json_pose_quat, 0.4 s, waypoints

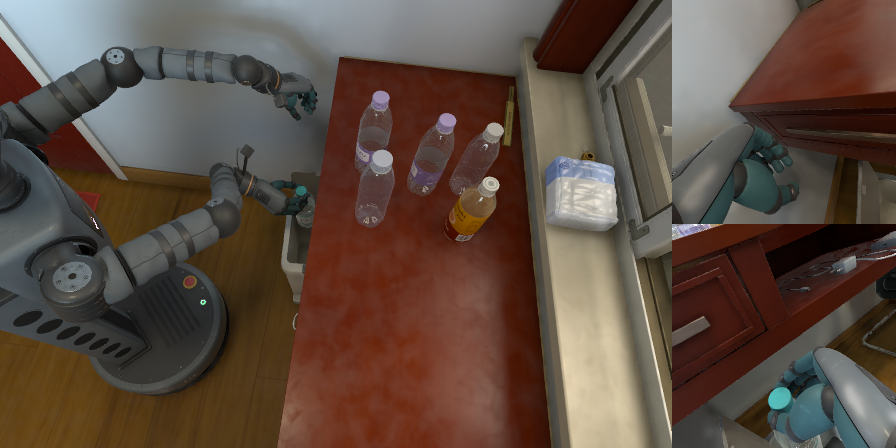R 563 -96 622, 84 -9 -54, -10 -99 0, 22, tips 15 24 125, 21 61 126, 5 61 126, -13 64 121, -28 56 109. L 667 32 761, 8 -9 -99, -100 3 -8, 20, tips 15 -29 125, 21 -64 126, 4 -64 125, -12 -65 122, -28 -67 109. Camera 258 -583 1609, 29 32 -90, 79 -62 3
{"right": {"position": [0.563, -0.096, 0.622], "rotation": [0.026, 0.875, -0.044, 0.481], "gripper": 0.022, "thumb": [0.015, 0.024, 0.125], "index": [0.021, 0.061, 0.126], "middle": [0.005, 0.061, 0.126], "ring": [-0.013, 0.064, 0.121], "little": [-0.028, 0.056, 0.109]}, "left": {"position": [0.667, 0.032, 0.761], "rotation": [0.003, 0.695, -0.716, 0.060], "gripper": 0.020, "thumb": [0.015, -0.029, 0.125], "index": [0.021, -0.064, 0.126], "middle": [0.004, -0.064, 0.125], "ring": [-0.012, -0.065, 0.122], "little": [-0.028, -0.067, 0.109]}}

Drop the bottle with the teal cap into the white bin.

{"right": {"position": [0.575, -0.116, 0.602], "rotation": [0.037, 0.874, -0.063, 0.481], "gripper": 0.007, "thumb": [0.017, 0.044, 0.120], "index": [0.020, 0.049, 0.122], "middle": [0.005, 0.054, 0.123], "ring": [-0.013, 0.062, 0.121], "little": [-0.028, 0.057, 0.109]}, "left": {"rotation": [0.003, 0.695, -0.716, 0.059], "gripper": 0.019, "index": [0.021, -0.064, 0.125], "little": [-0.028, -0.068, 0.109]}}
